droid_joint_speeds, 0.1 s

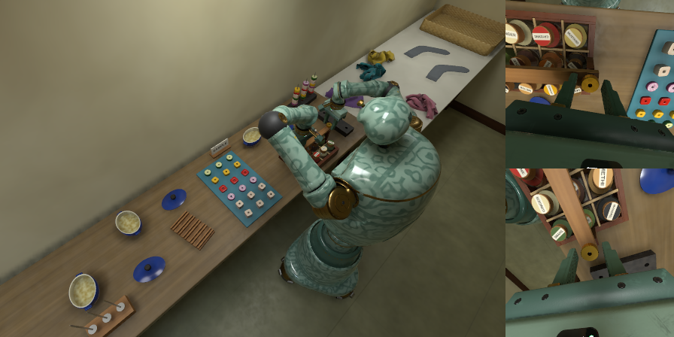R joints 79 56 -65 130 136 -131 -142, 374 -228 1018, 0 1 -100, 99 -15 0, 41. L joints 131 8 -120 111 136 -69 95, 376 9 1017, -1 0 -100, 17 98 0, 41. Torso joints 326. Base. Camera -40 714 1958, 41 -41 -82, -68 -73 2

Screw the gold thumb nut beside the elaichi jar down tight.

[0.07, 0.00, -0.07, 0.00, -0.01, 0.05, 0.28, 0.99, -0.07, 0.04, 0.06, 0.00, -0.05, -0.08, -0.23, 0.99, 0.000, 0.000, 0.000, 0.00]
